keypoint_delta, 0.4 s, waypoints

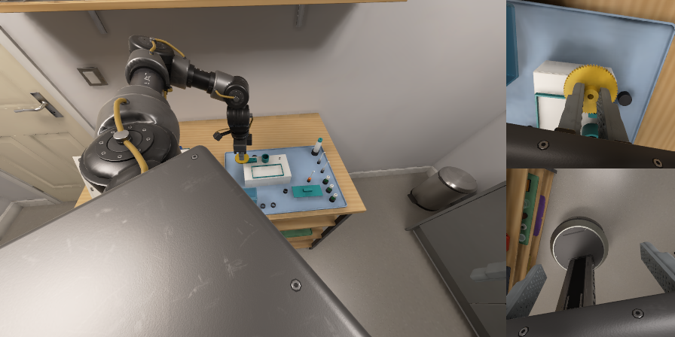R 409 341 -12, 0 100 0, 62 0 -78, 110. L -49 601 507, 0 100 0, 0 0 100, 16. Base. Head 52 54. Camera 734, 0 81 59, 100 0 0

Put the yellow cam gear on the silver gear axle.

R500500500 L358508557489501492511501510 E499500
